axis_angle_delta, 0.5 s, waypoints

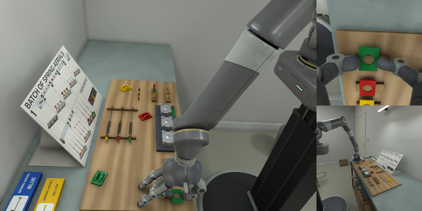R 535 249 23, 0 0 -100, 100 -7 0, 26, tips 0 -27 158, 30 112 167, 0 23 160, -30 112 167. Base. Camera 686 673 708, -12 -79 -60, -99 9 8

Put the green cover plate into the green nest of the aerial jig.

position: -0.1 -1.6 3.4; rotation: -0.73 0.65 -0.18 0.1; gripper: 1.1; thumb: 0.0 0.5 -0.2; index: 0.0 -1.3 0.8; middle: 0.0 -0.8 -0.3; ring: 0.0 -1.3 0.8
base: 0.0 0.0 0.0
